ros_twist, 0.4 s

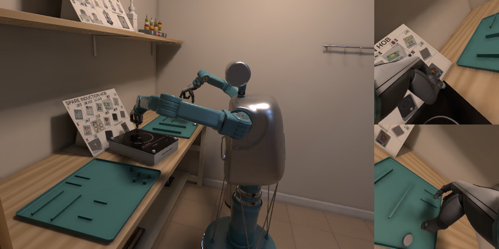R 500 -318 173, 0 0 -100, 99 -17 0, 44, tips 18 1 124, 24 84 125, 5 34 76. L 682 67 86, 7 -18 -98, -87 46 -15, 0, tips 21 -44 80, 18 -45 124, 6 -44 75. Base. Camera 57 1163 529, 26 -91 -32, -95 -30 6

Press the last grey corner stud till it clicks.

right_twist: {linear: {x: 0.000, y: 0.000, z: 0.000}, angular: {x: 0.00, y: 0.00, z: 0.00}}
right_gripper: {position: 0.043}
right_thumb: {thumb_x: 0.000, thumb_y: 0.000, thumb_z: 0.000}
right_index: {index_x: 0.000, index_y: 0.000, index_z: 0.000}
right_middle: {middle_x: 0.000, middle_y: 0.000, middle_z: 0.000}
left_twist: {linear: {x: 0.000, y: 0.000, z: 0.040}, angular: {x: 0.00, y: 0.00, z: 0.00}}
left_gripper: {position: 0.000}
left_thumb: {thumb_x: 0.000, thumb_y: 0.000, thumb_z: 0.000}
left_index: {index_x: -0.002, index_y: -0.003, index_z: 0.000}
left_middle: {middle_x: 0.000, middle_y: 0.000, middle_z: 0.000}
cmd_vel: {linear: {x: 0.000, y: 0.000}, angular: {z: 0.000}}
